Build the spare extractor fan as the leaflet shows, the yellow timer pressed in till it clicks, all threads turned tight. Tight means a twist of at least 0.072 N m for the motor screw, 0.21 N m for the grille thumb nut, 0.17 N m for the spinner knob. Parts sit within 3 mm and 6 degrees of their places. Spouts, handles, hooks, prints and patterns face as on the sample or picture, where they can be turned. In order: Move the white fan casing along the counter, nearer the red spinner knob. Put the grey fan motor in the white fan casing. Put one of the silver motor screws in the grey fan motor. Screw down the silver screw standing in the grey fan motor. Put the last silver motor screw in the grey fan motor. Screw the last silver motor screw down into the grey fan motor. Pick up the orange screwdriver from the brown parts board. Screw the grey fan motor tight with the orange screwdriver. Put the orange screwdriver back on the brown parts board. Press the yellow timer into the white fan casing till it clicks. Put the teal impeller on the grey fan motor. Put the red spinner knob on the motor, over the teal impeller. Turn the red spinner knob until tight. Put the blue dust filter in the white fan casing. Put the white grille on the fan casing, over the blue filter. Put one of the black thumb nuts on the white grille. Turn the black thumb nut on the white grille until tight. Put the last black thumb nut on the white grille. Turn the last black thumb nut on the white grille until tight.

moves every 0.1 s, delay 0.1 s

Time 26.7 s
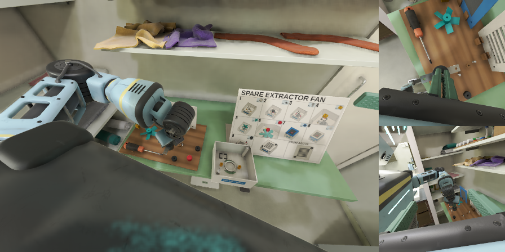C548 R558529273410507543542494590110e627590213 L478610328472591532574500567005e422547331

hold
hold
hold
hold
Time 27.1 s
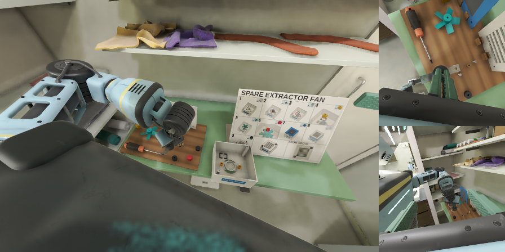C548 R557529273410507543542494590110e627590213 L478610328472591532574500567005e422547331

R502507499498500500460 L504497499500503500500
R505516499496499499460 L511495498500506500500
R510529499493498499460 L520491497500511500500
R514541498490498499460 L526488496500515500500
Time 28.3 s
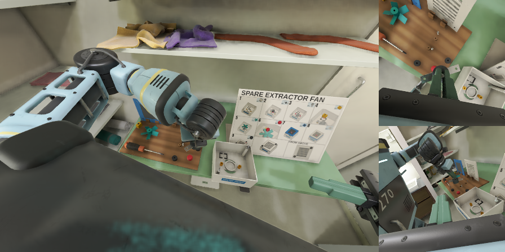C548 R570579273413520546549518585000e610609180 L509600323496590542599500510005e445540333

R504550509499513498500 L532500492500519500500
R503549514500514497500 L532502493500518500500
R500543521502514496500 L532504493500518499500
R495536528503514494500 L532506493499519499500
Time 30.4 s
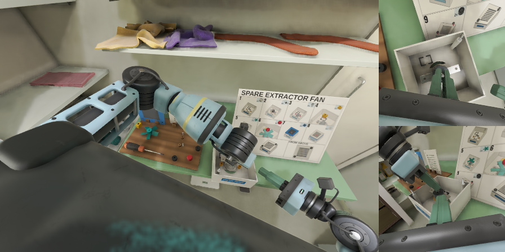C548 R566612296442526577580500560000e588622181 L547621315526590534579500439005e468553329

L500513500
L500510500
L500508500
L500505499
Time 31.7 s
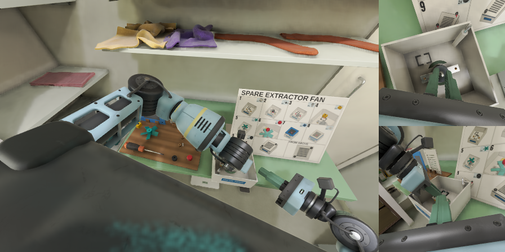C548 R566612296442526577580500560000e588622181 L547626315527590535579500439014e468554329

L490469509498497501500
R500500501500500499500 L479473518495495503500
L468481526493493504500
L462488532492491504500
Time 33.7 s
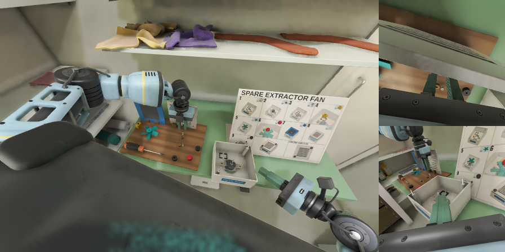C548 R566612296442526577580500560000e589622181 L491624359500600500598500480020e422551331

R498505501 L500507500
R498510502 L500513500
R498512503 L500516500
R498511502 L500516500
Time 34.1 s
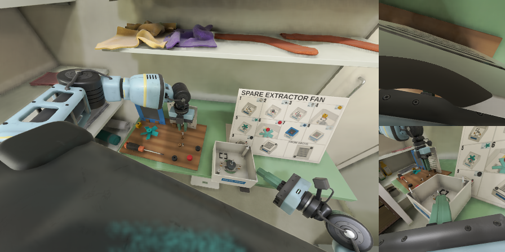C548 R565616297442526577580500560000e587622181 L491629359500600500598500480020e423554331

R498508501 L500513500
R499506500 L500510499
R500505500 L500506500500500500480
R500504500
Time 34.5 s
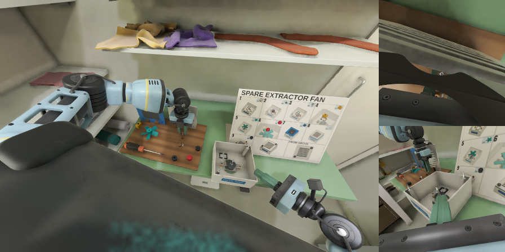C548 R564619297442526577580500560000e586623181 L491634359500600500598500480013e424556331

L500501500
hold
hold
L500495500
L501487500500499500500
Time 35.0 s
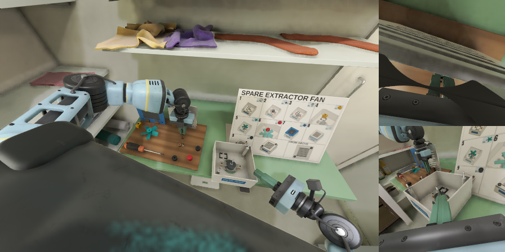C548 R564619297442525577580500560000e586623180 L491633359500600500598500480008e424556331

L504478499500498499500
L507473495500496500500
L515477487500490501500
L525483480500485500500e516490503
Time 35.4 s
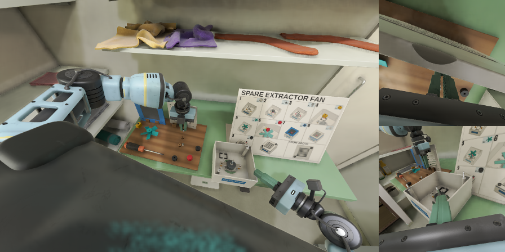C548 R564619298442525577580500560000e586623181 L496623355500600500600500492008e425552331

L531487477500483500500
L532488477500482500500
L532491476499481500500
L533490476500481500500
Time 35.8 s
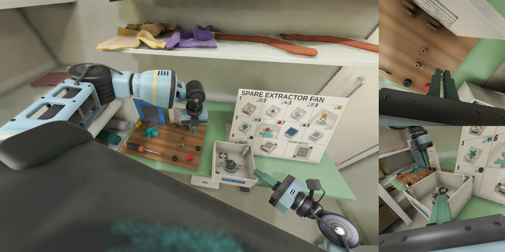C548 R564619298442525577580500560000e586623181 L509618346500600500599500516008e435549333

L533490477500481500500
L533491477500481500500
L533492477500481500500
L533493477500481500500
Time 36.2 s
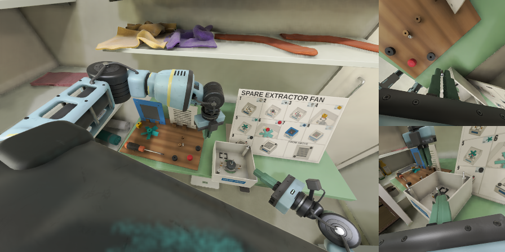C548 R564619298442525577580500560000e586623181 L523614336500600500590499544008e448549333

L534495478500481500500e534495496
L534496478500481500500
L534497477500481500500
L533499477499481500500
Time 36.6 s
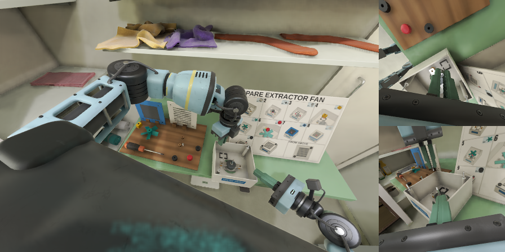C548 R564619298442525577580500560000e586623181 L539612326500600501574499568008e463547331

L533501477499481500500
L533502478500482500500
L530506480501483500500
L525511483500486500500
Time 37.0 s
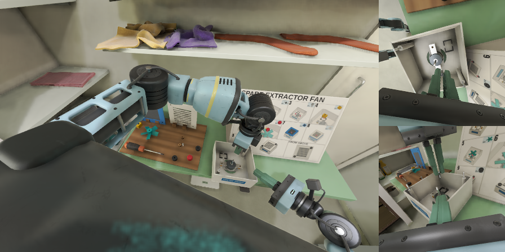C548 R564619298442525577580500560000e586623181 L553614316500600500552500585008e478549326

L515519489500491500500
L507525495500496500500
L502522498
L500515499500500500500
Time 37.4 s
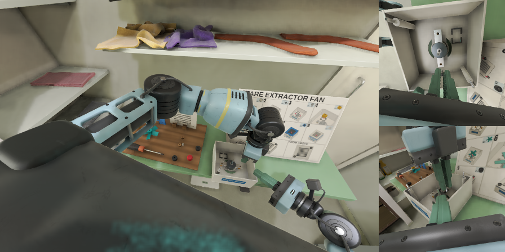C548 R564619298442525577580500560000e586623181 L557624313500600500544500590008e483554322

L500507500
hold
hold
L500508500501500500500
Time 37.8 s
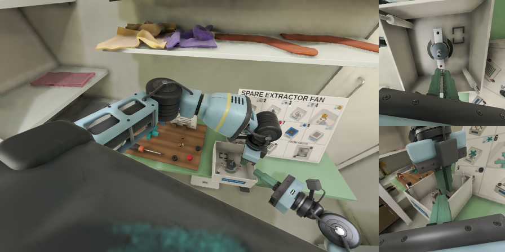C548 R564619298442525577580500560000e586623181 L557625313500600500544500590008e483555322

L500514499502500500500
L500515499
L500512500
L500510500
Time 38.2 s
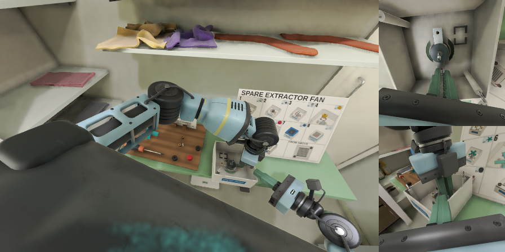C548 R564619298442525577580500560000e586623181 L557631313500600502544498590008e484558321

L500508500
L500506500
L500504500
hold
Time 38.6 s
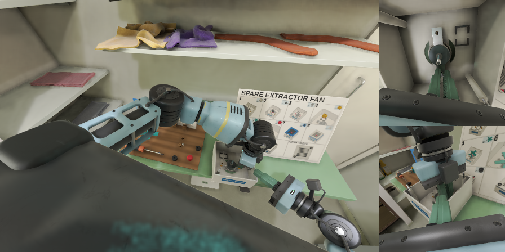C548 R565619298442525577580500560000e586623181 L557633313500600502544498590008e484560321

hold
L500501500500513500500
L500501500500529500500
L500501500500541500500
R501502500 L500502500500549500500
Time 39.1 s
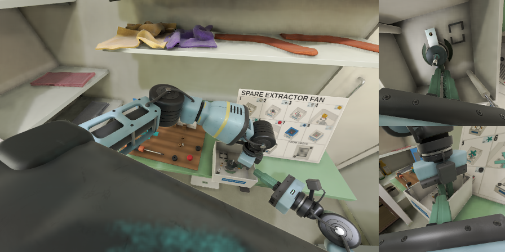C548 R564619298442525577580500560000e586623181 L557633313500600502568498573008e484559321

L500502500500553500500
L500502500500554500500
L500502499500555500500
L500502499500555500500
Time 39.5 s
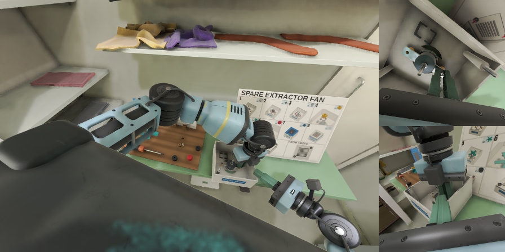C548 R564619298442525577580500560000e586623181 L557633313500600502600500503008e484559321

L499502499500554500500
L499502499500554500500
L499502500500554501500
L499502500500553501500
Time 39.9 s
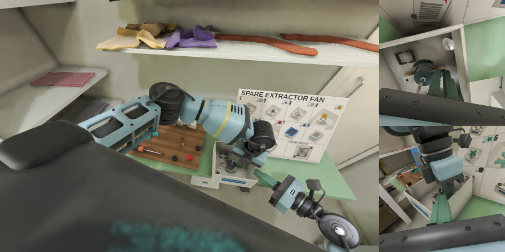C548 R564619298442525577580500560000e586623181 L557633313501600502563501422008e484558321

L499502500500546501500
L499502500500535501500
L499502500500519501500
L499502500500507501500
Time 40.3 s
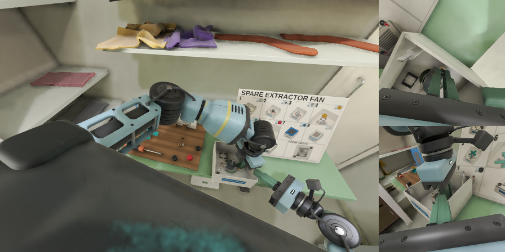C548 R564619298442525577580500560000e586623181 L557633313500600502518502402008e485558321

hold
hold
L498502500500500500510
L498502500500500500506
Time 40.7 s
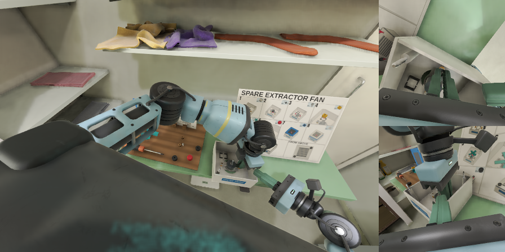C548 R564619298442525577580500560000e586623181 L557633313500600502515502401008e484558321

hold
hold
L501499500500498500500
L501500500500487500500
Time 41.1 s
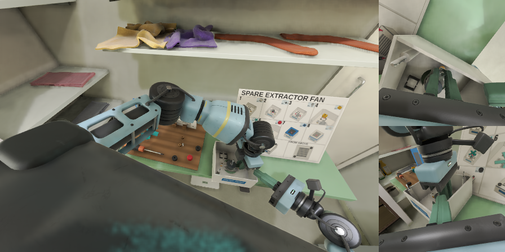C548 R564619298442525577580500560000e586623181 L557634313500600502515502401014e484558321

L500500500500475500500
L500500500500463500500
L500500500500454500500e501498500
L500501500500451500500
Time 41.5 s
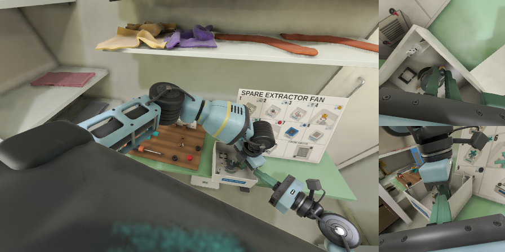C548 R564619298442525577580500560000e586623181 L557634313500600502564501423014e484558321

L500500500500450500500
L500500500499450500500
L500500500499450500500
L500501500500450500500
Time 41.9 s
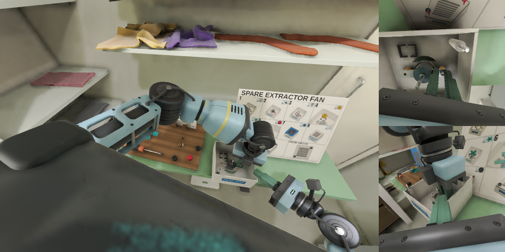C548 R564619298442525577580500560000e586623181 L557634313500600501598500479014e484559321

L501501500500450500500
L501500501500450500500
L500500501500450500500
L500500500500450500500
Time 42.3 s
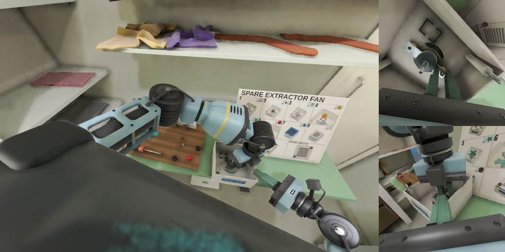C548 R564619298442525577580500560000e586623181 L557634313500600502585499552014e484560321

L500500500500450500500
L500500500500450500500
L500500500500451500500e501499500
L500500500500451500500
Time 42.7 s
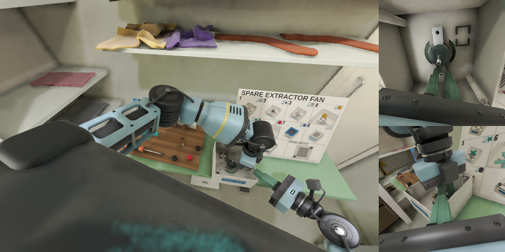C548 R564619298442525577580500560000e586623181 L557634313500600502525498597014e484560321

L500500500500450500500
L500500500500450500500
L500500500500450500500
L501501500500450500500
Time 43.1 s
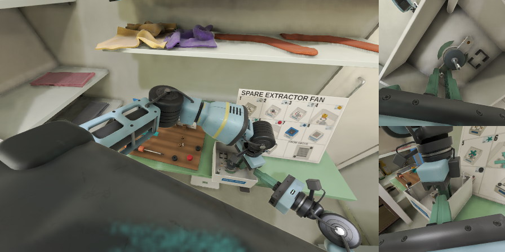C548 R564619298442525577580500560000e586623181 L557633313500600502452498588014e483561321

L501501500500450500500
L500500500500450500500
L500500501500450500500
L500500501500450500500
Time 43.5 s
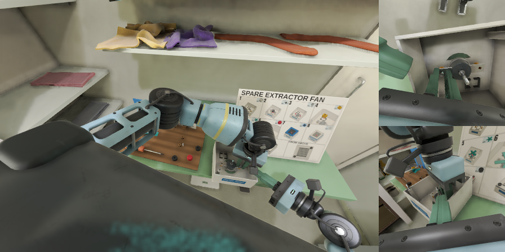C548 R564619298442525577580500560000e586623181 L557633313500600502405499530014e483563321

L500500500500451500500
L500500500499459500500
L500500500499469500500e500499500
L500500500500482500500
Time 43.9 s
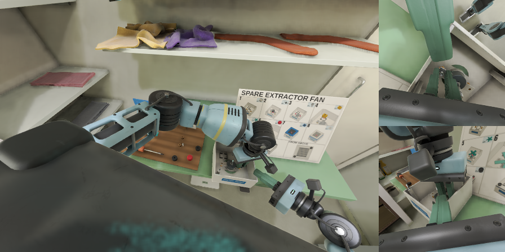C548 R564619298442525577580500560000e586623181 L557634313500600501406500465014e483564321

hold
hold
L500501500500500500486
hold
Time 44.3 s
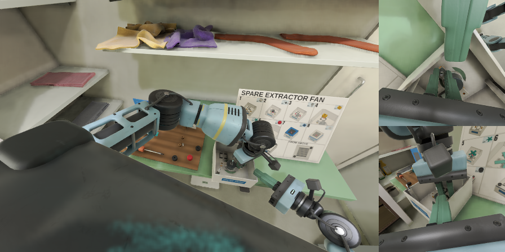C548 R564619298442525577580500560000e586623181 L557634313500600502411501455014e483564321

hold
hold
L500500500500502500500
L500500500500513501500
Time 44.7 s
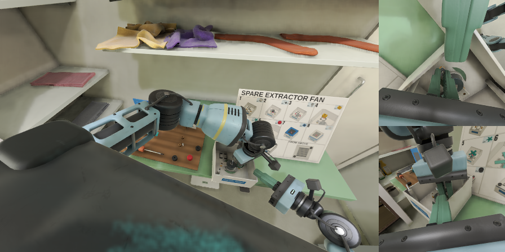C548 R564619298442525577580500560000e586623181 L557634313500600502411501455008e483564321

L500500500500526501500
L500500500500537500500
L500500500500545500500
L500500500500549500500
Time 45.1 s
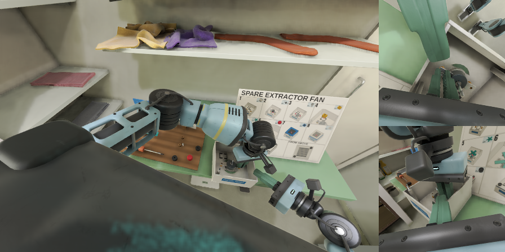C548 R564619298442525577580500560000e586623181 L557634313500600502400500498008e483563321

L500500500500550500500
L500500500500550500500
L500500500500550500500
L500500500500550500500
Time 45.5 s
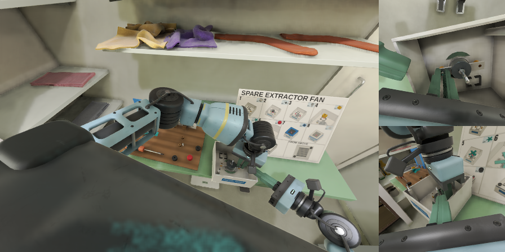C548 R564619298442525577580500560000e586623181 L557634313500600502426499568008e484561321

L500500501500550500500
L500500501500550500500
L500500501500550500500
L500500501500550500500
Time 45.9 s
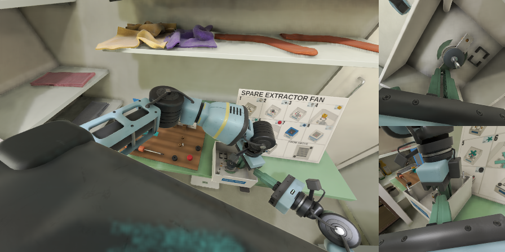C548 R564619298442525577580500560000e586623181 L557634313500600502503498600008e484560321

L500500501500550500500
L500500501500550500500
L500500501500549500500
L500500501500549500500
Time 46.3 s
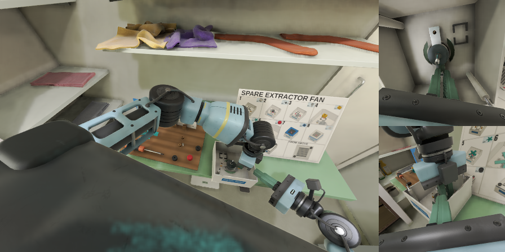C548 R564619298442525577580500560000e586623181 L557634313500600502564499577008e484560321

L500500501500550500500
L500500501500550500500
L500500501501550500500
L500500501501550500500
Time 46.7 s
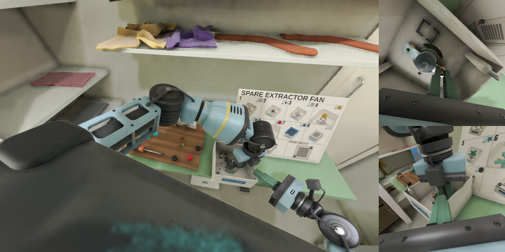C548 R564619298442525577580500560000e586623181 L557634313500600502600500502008e484559321

L500500501500550500500
L500500501500550500500
L500500501500550500500
L500500501500550500500
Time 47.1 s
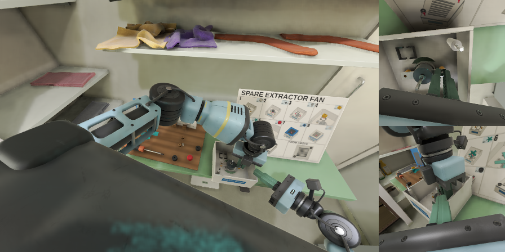C548 R564619298442525577580500560000e586623181 L557634313500600501580501440008e484559321

L500500501500549500500
L500500501500541500500
L500500501500531500500
L500500500500518500500
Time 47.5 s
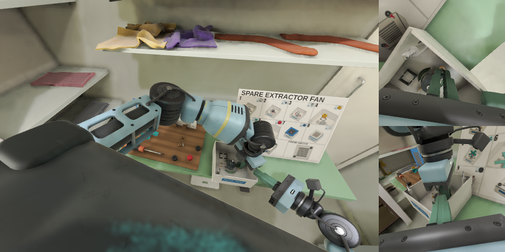C548 R564619298442525577580500560000e586623181 L557634313500600501525501403008e485558321

hold
hold
L500500500500500500510
L500500500500500500506
